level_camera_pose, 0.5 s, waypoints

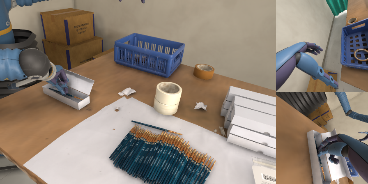R -269 429 643, 24 94 23, -24 -17 96, 3, tips 14 43 142, 23 69 142, 5 52 143, -8 24 72. L -26 139 1236, 0 100 0, -97 0 -23, 116, tips 15 27 139, 23 -111 142, 6 -111 142, -10 -112 137. Camera 456, 4 53 85, 100 -7 0
R433607411524594523476483596003t500500500i500500500m500500500r500500500 L493535559500600500403500477116t500500500i500500500m500500500r500500500

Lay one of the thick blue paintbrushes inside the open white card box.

R433610411523595521477485596000t498503499i499499500m500491495 L493534559500600500403500477116
